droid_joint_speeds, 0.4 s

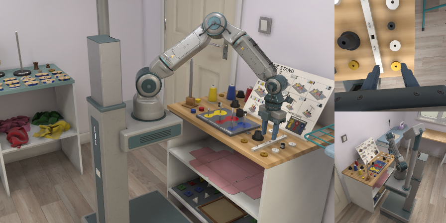R joints 28 44 -34 95 30 51 -73, 402 -425 845, -1 1 -100, -1 -100 -1, 46. Torso joints 466. Base. Camera -705 -1329 1524, 50 77 -39, 84 -54 1

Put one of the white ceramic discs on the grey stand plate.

[0.08, 0.28, 0.10, -0.30, 0.06, 0.00, 0.07, 0.59, 0.000, 0.000, 0.000, 0.000]
